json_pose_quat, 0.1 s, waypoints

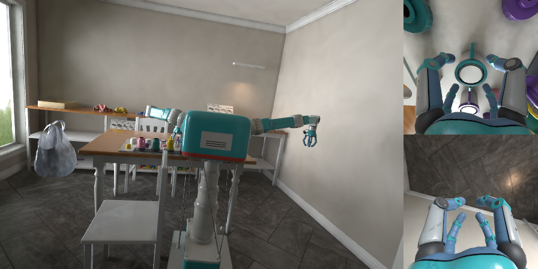R 306 -802 193, -1 1 -100, 95 -32 -1, 31, tips 0 -22 123, 22 0 123, 0 22 123, -22 0 123. L 492 289 63, 1 0 -100, -56 -83 -1, 74, tips 0 44 123, 44 0 123, 0 -44 123, -44 0 123. Base. Camera -1401 133 509, 98 -3 -19, -1 -99 12
{"right": {"position": [0.306, -0.802, 0.193], "rotation": [0.006, -0.813, -0.583, 0.002], "gripper": 0.031, "thumb": [0.000, -0.022, 0.123], "index": [0.022, 0.000, 0.123], "middle": [0.000, 0.022, 0.123], "ring": [-0.022, 0.000, 0.123]}, "left": {"position": [0.492, 0.289, 0.063], "rotation": [0.002, -0.956, 0.293, -0.003], "gripper": 0.074, "thumb": [0.000, 0.044, 0.123], "index": [0.044, 0.000, 0.123], "middle": [0.000, -0.044, 0.123], "ring": [-0.044, 0.000, 0.123]}, "base": [0.000, 0.000, 0.000]}

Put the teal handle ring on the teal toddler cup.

{"right": {"rotation": [0.005, -0.813, -0.582, -0.001], "gripper": 0.030, "ring": [-0.021, 0.000, 0.123]}, "left": {"position": [0.491, 0.289, 0.063], "thumb": [0.000, 0.042, 0.123], "index": [0.042, 0.000, 0.123], "middle": [0.000, -0.042, 0.123], "ring": [-0.042, 0.000, 0.123]}}
